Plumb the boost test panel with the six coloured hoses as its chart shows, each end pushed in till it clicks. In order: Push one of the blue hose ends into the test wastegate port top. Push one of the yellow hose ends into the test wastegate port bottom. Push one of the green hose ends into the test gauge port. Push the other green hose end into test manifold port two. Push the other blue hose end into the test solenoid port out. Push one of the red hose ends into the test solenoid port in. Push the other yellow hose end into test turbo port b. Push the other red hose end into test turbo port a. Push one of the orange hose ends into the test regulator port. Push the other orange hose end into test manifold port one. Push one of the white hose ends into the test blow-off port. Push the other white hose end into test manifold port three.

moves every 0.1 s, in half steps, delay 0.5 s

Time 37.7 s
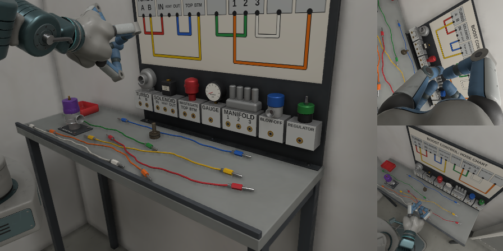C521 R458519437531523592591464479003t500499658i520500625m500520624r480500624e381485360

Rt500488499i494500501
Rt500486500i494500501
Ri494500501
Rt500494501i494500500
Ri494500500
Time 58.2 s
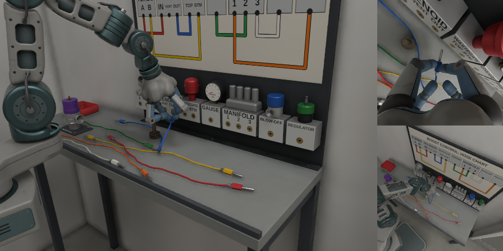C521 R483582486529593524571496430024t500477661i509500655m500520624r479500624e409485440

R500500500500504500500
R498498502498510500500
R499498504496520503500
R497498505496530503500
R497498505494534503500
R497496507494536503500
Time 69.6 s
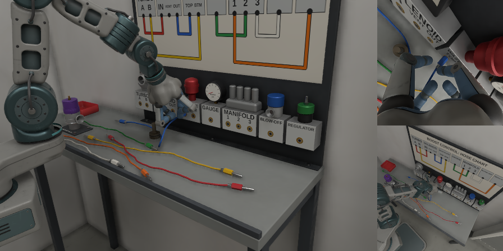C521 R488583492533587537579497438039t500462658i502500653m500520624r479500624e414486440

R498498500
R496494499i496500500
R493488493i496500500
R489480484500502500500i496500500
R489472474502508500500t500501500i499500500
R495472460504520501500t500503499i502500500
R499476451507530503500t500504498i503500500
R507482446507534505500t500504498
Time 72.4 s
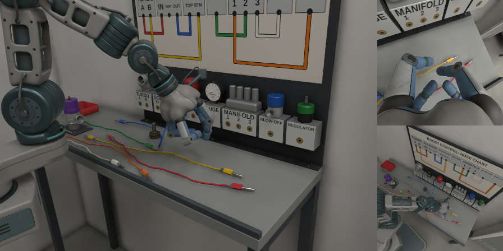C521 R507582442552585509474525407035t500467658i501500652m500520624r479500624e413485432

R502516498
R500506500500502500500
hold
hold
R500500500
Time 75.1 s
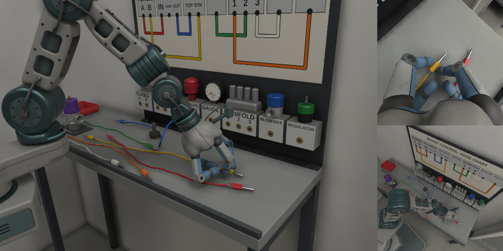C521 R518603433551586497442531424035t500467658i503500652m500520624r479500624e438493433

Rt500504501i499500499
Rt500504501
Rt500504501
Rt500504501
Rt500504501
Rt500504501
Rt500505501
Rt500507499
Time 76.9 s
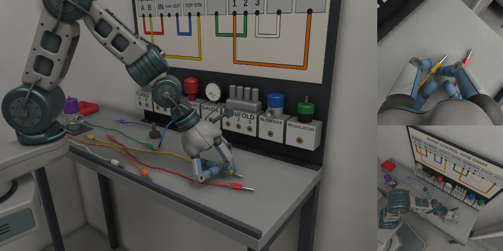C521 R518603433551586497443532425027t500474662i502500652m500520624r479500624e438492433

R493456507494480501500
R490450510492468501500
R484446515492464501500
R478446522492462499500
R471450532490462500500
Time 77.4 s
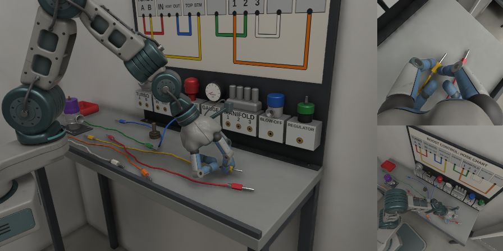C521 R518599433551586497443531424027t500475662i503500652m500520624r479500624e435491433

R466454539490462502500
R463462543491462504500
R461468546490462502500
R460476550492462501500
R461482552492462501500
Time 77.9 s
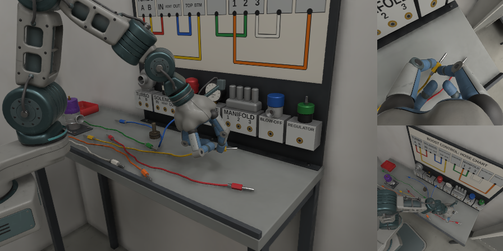C521 R514586436550586505465525410027t500475662i503500653m500520624r479500624e423486431

R461488554492462501500
R461494556490462502500
R462500558490462502500
R466504559490462502500
R470510558492462501500
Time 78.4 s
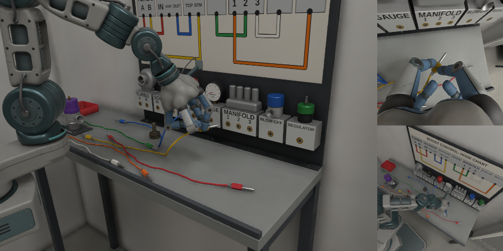C521 R504576448546588514499516401027t500475662i503500653m500520624r479500624e411484432

R476516561492462501500
R484522558492464501500
R493526552492464501500
R502526542492464501500
R508522531492466501500
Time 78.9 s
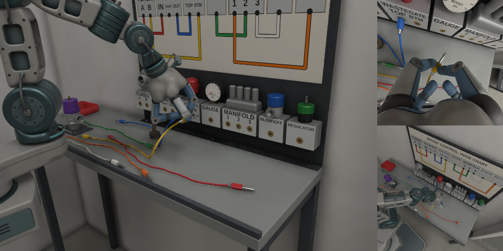C521 R493575463539590521534507406027t500475661i503500653m500520624r479500624e406484433

R507514519496478501500
R506508511498490500500
R503504504
hold
hold
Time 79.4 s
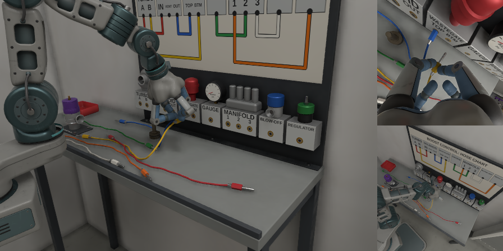C521 R490581478530592526563501423027t500475661i503500653m500520624r479500624e413485437

hold
hold
hold
hold
R505498505500504500500
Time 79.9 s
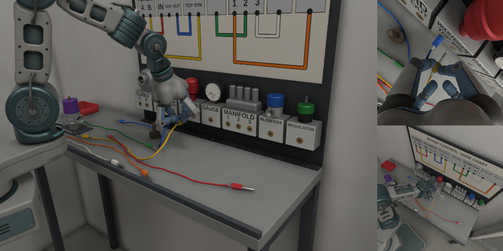C521 R491583481526593526571499430027t500475661i503500653m500520624r479500624e417486438

R508498509500506500500
R510498512500508500500
R513496514500510500500
R513496516
R511500514
R510500510504500497500
R510498510507500493500
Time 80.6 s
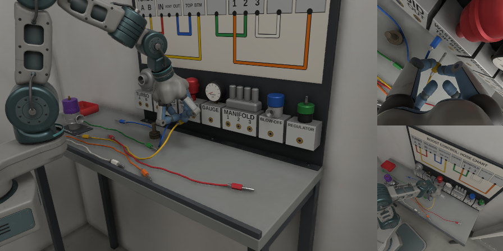C521 R492583482527593526570500428027t500475661i503500653m500520624r479500624e418486439

R510500508514500487500
R508502509521498482500
R507500507521498482500
R505498507516498487500
R505498505509500492500
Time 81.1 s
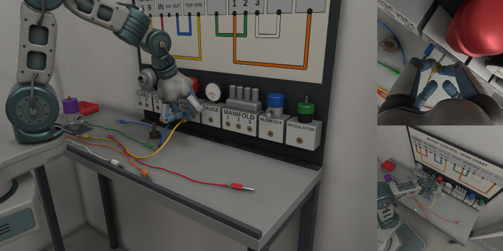C521 R495582485529592525566500425027t500475661i503500653m500520624r479500624e420487441

hold
R502498502
hold
Rt500496499
Ri499500500
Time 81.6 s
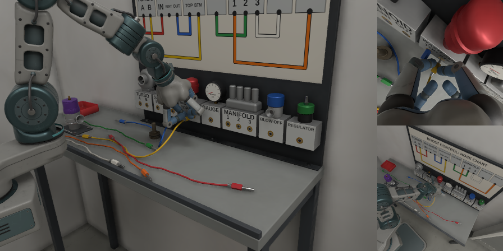C521 R497582487539584538567502426027t500475661i502500652m500520624r479500624e418486438

Rt500496499
Rt500496499
Rt500493500
hold
Rt500495501
Rt500493502i500500499
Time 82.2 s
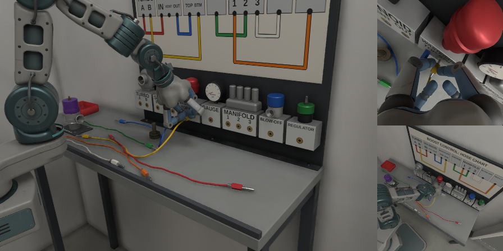C521 R497582488540583539567502426029t500472661i501500652m500520624r479500624e418486438

Rt500491502
Rt500491502
Rt500490502
hold
hold
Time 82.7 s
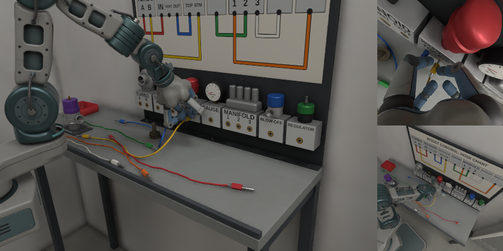C521 R497582488541583539567502426035t500467660i501500652m500520624r479500624e418486438

R494502503498496500500
R492504501498494502500t500494501
R485506497496488503500t500495501
R478510492492484503500t500496500
R476512492491482506500t500497500
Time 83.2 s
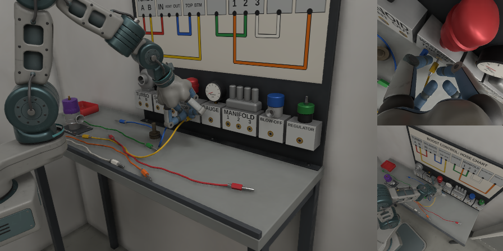C521 R498582487541582539567502426038t500463661i501500651m500520624r479500624e418486438

R481508493493482505500
R481508495494484503500
R484506499496490503500
R486506499496494503500t500499500
hold
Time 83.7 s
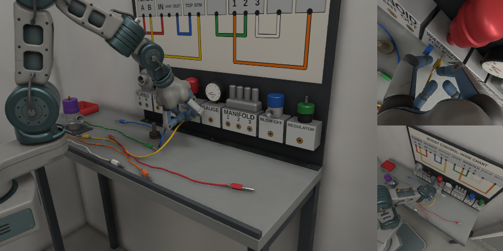C521 R495583485536584539573501431037t500464661i501500651m500520624r479500624e418486437

Rt500499501
hold
Rt500515498
Rt500513500
Rt500513499
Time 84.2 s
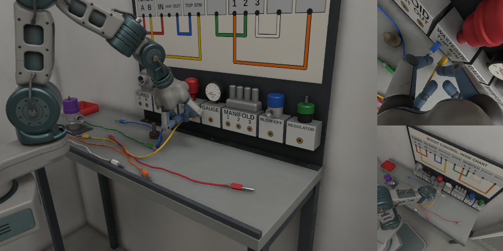C521 R493584484532586539578500437036t500465660i502500651m500520624r479500624e419486436

R494502503t500514498
Rt500515497i499500499
Rt500516496
Rt500520493
Rt500525488
Rt500527486
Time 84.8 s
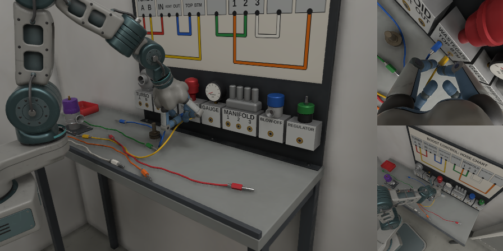C521 R493584484531587539578500438024t500478660i503500652m500520624r479500624e419486435

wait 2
R497500507
R499498508
R504498511
R507498517
R512498522
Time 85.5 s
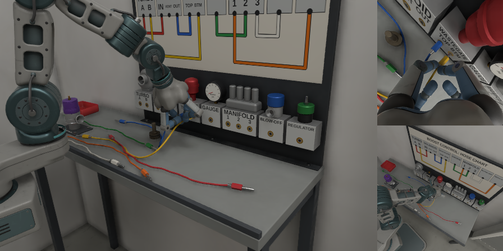C521 R493584484531587539578500438020t500481662i504500652m500520624r479500624e419486435

R515498526t500515491
R517498529t500518490
R520496533t500523488
R522496535t500526485
R525496536
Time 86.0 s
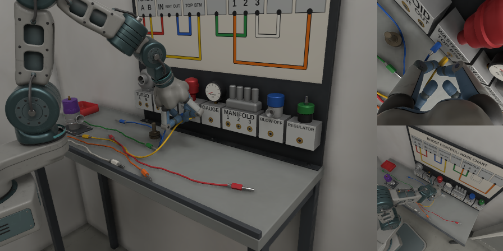C521 R493584484530587539578500438020t500481662i501500650m500520624r479500624e419486436

hold
R520496531
R502496514
R497494505
R494496501
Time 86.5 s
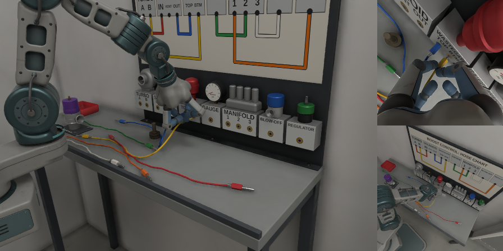C521 R494584485528588537579501439021t500481661i499500648m500520624r479500624e422487437

R492496499
R492496499t500517494
Rt500519493
R492496501t500520492
Rt500524488
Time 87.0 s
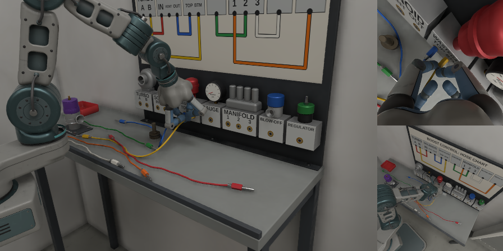C521 R495584487530587539579500439020t500481660i499500648m500520624r479500624e422487437

Rt500509494i502500503
Rt500491498i501500503
Rt500491498
Rt500491498i502500503
Rt500488500i503500503
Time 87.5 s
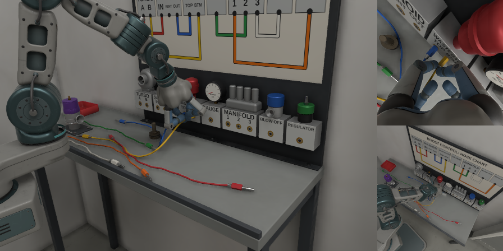C521 R495584486531587539578500438020t500481662i500500650m500520624r479500624e421486437

Rt500494501
Rt500498502i504500502
Rt500499504i505500500
Rt500501504i507500501
Rt500499504i507500501
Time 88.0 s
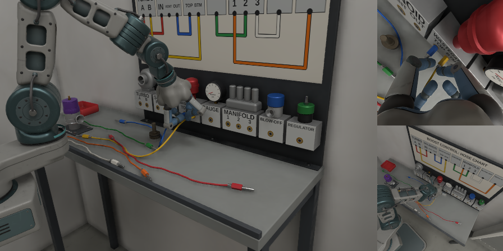C521 R495583486531587539578500438030t500472659i501500652m500520624r479500624e421486437

Rt500497502i504500500
Rt500496500i502500501
Rt500493497i499500501
hold
R493498505
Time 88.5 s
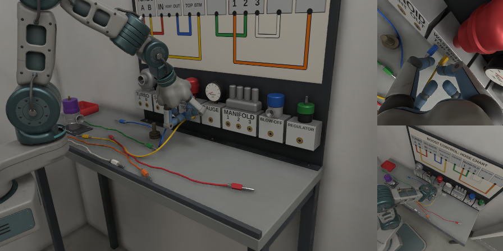C521 R495583486531587539578500438032t500470663i503500652m500520624r479500624e421486437

R490494502
R485486497500502502500
R480480491502506502500
R476476488504518501500t500503501i498500499
R469474485507528503500t500506500
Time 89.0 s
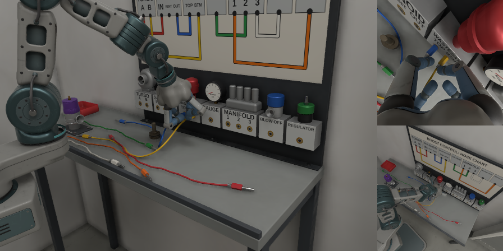C521 R495583486531587539578500438033t500468660i503500652m500520624r479500624e421486437

R467478486507534503500t500509498
R465484488507536503500t500506497i499500500
R470490493506530501500t500504497
R483494497502516502500
Rt500501499
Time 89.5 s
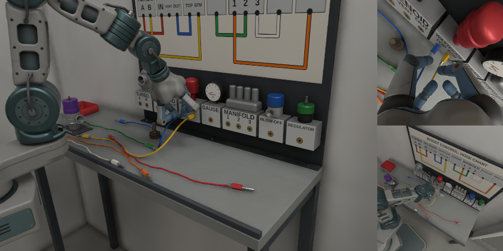C521 R490578484534586538572502431035t500466661i503500652m500520624r479500624e414485435

Rt500501500
hold
R500500500500500500500
R493498497502508500500
R482494493504520499500
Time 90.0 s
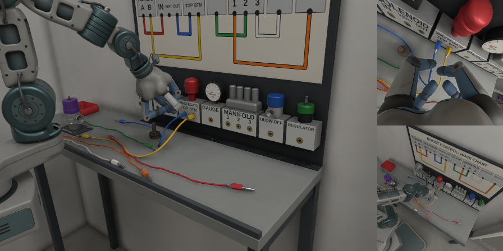C521 R484575481541585534554507416027t500475658i502500652m500520624r479500624e400484434

R471494495506528501500
R463496499507534503500
R460500501507538503500
R458502504507538503500
R458504505507536503500
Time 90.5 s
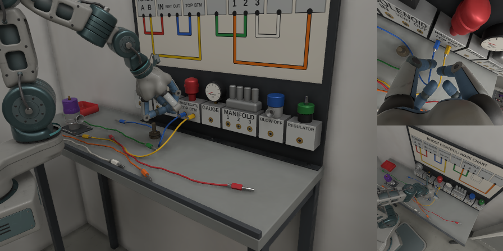C521 R483575481542585532551508414026t500476658i502500652m500520624r479500624e399484434

R461508507507536503500
R461510509507536503500
R461512509507538503500e476498523
R463514509506538501500e477496531
R463518511506536501500e482498534
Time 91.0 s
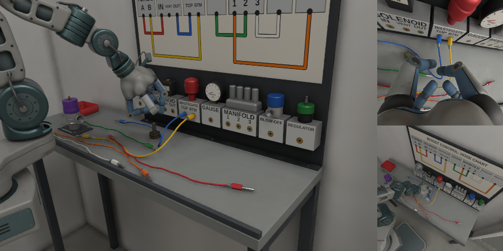C521 R473574481549584524521515403026t500476658i502500652m500520624r479500624e387485435

R467524508507536503500e492500532
R471526507507536503500e496502533
R473528509507536503500e499504539
R475530511509538503500
R479534508509538503500
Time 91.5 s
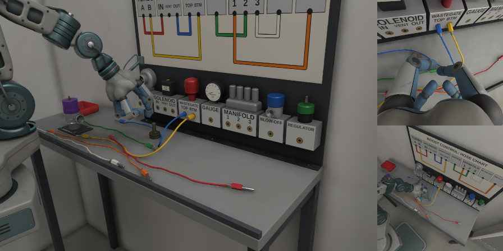C521 R463578483553584512487522403026t500476658i502500652m500520624r479500624e380484439

R485538507507536503500
R491534504507534503500
R495528505506532501500e505518538
R498520502506524501500e491522528
R498514500502512502500e489520516
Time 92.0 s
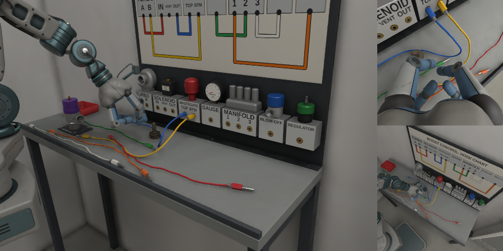C521 R455585485553585499455528415026t500476658i502500652m500520624r479500624e379485448

R500506498500504500500
R502502500500502500500
R500500500
hold
hold
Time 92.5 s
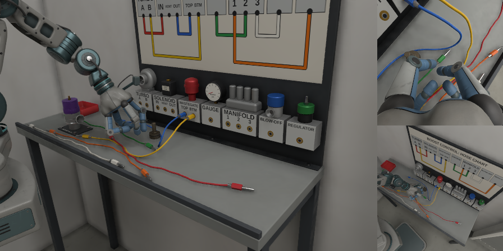C521 R454593486550586490434531431026t500476658i502500652m500520624r479500624e381489458

Rt500492500
hold
hold
hold
hold
hold
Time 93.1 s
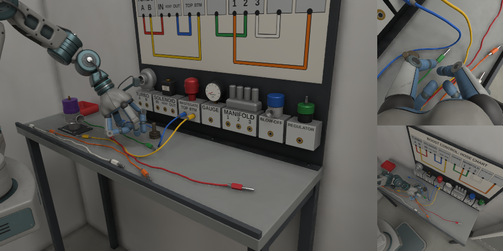C521 R453593485549586489432531433026t500476658i502500652m500520624r479500624e380491459

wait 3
R507504495
R514508489
R521516482
R523522480
R520528484
R512530490500502500500
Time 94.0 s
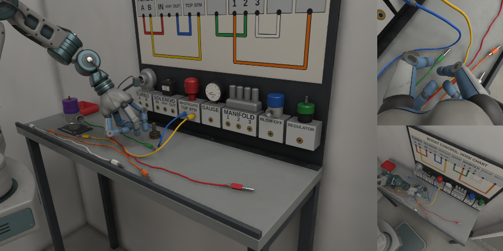C521 R453593485549586489432531433034t500468658i502500652m500520624r479500624e380491459

R505528495
R502522498
R502514498
R502508500
R500504500
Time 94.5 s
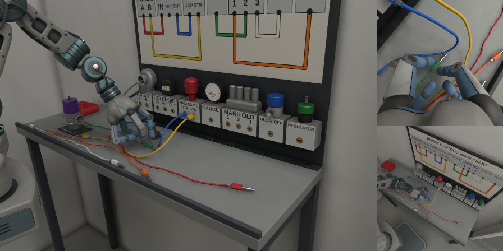C521 R459599481549586489432530433034t500468658i502500652m500520624r479500624e385492460

hold
hold
Rt500504501
hold
Rt500504501
Rt500504501
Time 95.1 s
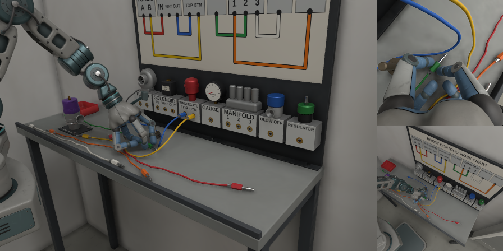C521 R459603481550586489432531434034t500468658i501500652m500520624r479500624e388494462

Rt500504501
R500504500500500500500t500504501
Rt500504501
Rt500504501
Rt500505500
Rt500508498
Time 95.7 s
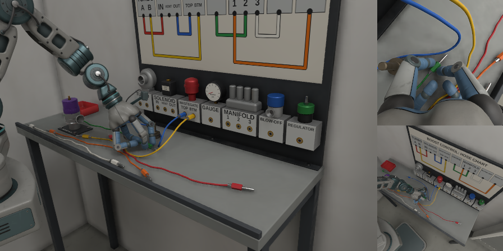C521 R459603481550586489432531434030t500472659i501500652m500520624r479500624e388494462

Rt500512496
Rt500513495
hold
R500500498t500513495
R500496498
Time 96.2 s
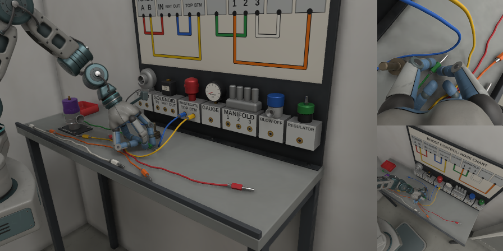C521 R459603481550586489432531434028t500473662i502500652m500520624r479500624e388494462

R502488498
R503478495
R508468488500498500500
R515464483498492500500
R524460473494482501500
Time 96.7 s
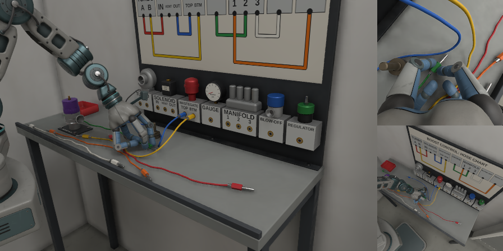C521 R459603481550586489432531434027t500474662i502500652m500520624r479500624e388494462

R532458464492472501500
R537458457490466502500
R542458454490466502500
R546462451490466502500
R548466449490466502500
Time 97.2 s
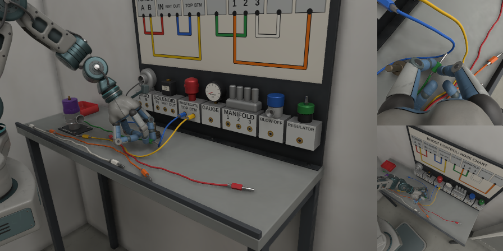C521 R461597478550586490433531432027t500475661i503500652m500520624r479500624e386491458

R548468449490464502500
R550470448490464500500
R550470448490466500500
R552472448490466502500
R552474450490464502500
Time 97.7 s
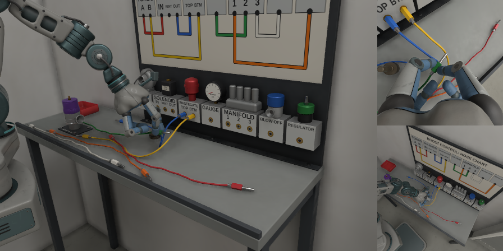C521 R471586468551586497456523413027t500475661i503500652m500520624r479500624e385486448

R554476452492464501500
R555476456492466501500
R554480462490466502500e548512487
R543486482490464502500
R527494505490464500500
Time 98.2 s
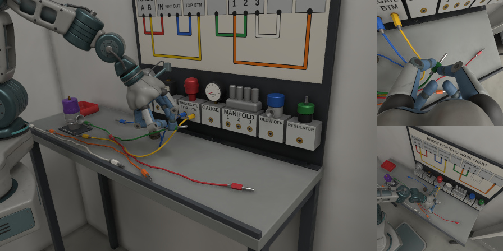C521 R484578454549587505486514402027t500475661i503500652m500520624r479500624e390485443

R519504529490466500500
R511514551490466500500
R504520566490466500500
R502526569492466501500
R507528564492466501500
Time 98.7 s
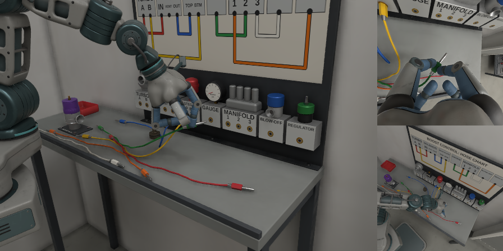C521 R498572444545588513518505402027t500475661i503500652m500520624r479500624e402487439

R510528557490466502500
R512524547490466500500
R514520534492470499500
R514514520496480501500
R510508510
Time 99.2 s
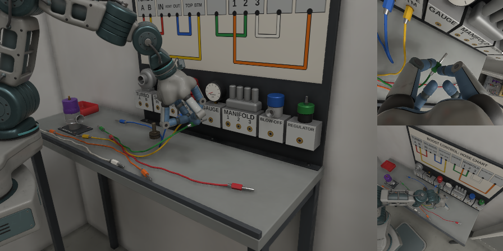C521 R501576458539590518548497412027t500475661i503500652m500520624r479500624e409489441

R503504506500498500500
hold
hold
R500500498500500500500
hold
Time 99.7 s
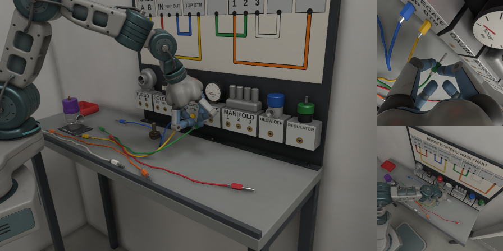C521 R504582469533592521570491429027t500475661i503500652m500520624r479500624e418492444

hold
R505498503
R510496508
R512496512
R513496514
R513498514
R512500512
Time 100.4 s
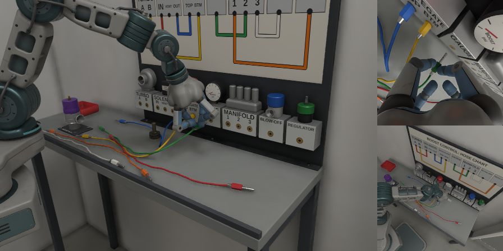C521 R504583469533592521571491430027t500475661i503500652m500520624r479500624e418493445

R510500510504498497500
R508500511509498494500
R508500509514498487500
R508500509519496482500
R508500509518496485500
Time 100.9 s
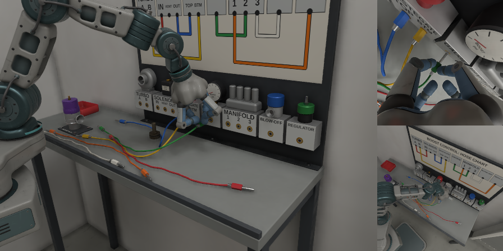C521 R507582473533592521571491430027t500475661i503500652m500520624r479500624e421494446

R507498507514498487500
R505500505509500492500
hold
R502498502
hold
